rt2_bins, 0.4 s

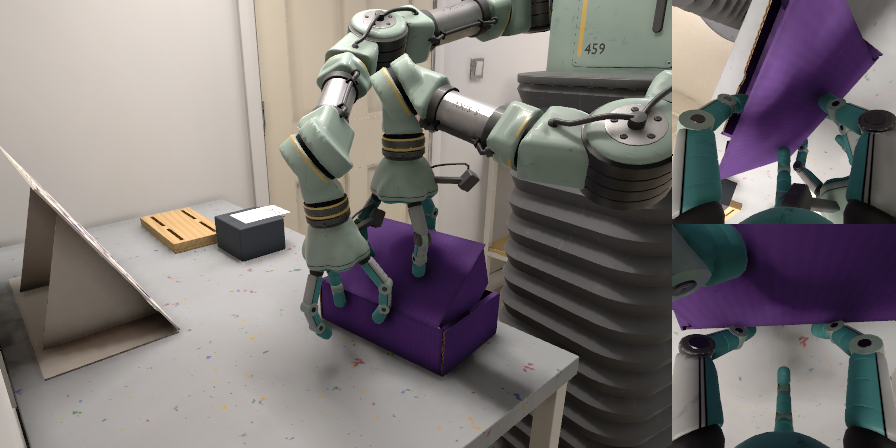R 560 -59 57, -16 1 -99, 25 97 -2, 72, tips 0 -44 147, 38 21 147, -38 22 147. L 455 -67 125, -4 -1 -100, 24 97 -2, 87, tips 0 52 147, 43 -24 146, -46 -26 147. Base. Camera 866 495 416, -44 -83 -33, -88 48 -3

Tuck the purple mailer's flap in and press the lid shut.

0 128 128 128 128 128 128 121 128 127 128 129 129 128 128 128 128 129 128 127 128 130 128 128 128 128 128 129 127 129 128 128 128 128 128 128
